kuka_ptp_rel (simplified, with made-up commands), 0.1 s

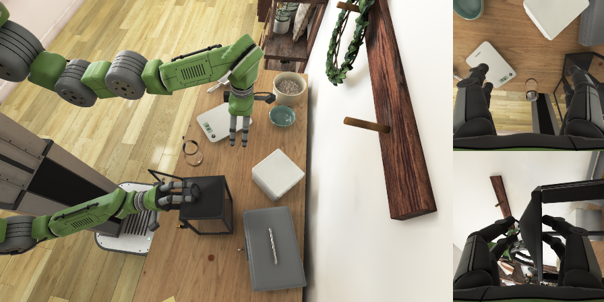R joints -25 -27 29 95 61 19 107, 572 -46 253, 96 15 23, 22 5 -97, 43, tips 18 -29 147, 18 29 147, -18 32 147, -18 -30 146. L joints 0 53 40 19 122 145 -148, 681 197 281, 0 0 -100, 0 -100 0, 126, tips 18 74 147, 18 -74 147, -18 -74 147, -18 74 147. Torso joints 786. Camera 713 -211 874, -10 45 -89, 99 13 -4

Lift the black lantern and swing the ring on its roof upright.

R: GRIP(33.8)
R: SET_middle({middle_x 0.0, middle_y -2.0, middle_z -0.6})
